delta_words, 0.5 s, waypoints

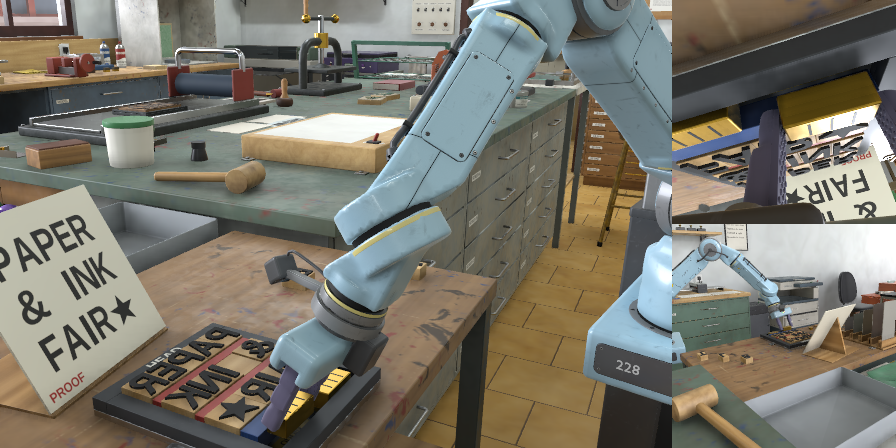R -28 346 551, -40 91 8, -47 -13 -87, 50. Base. Camera 388, 0 30 95, 100 0 0

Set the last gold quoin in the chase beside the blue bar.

R down 15 open 10 B500500500
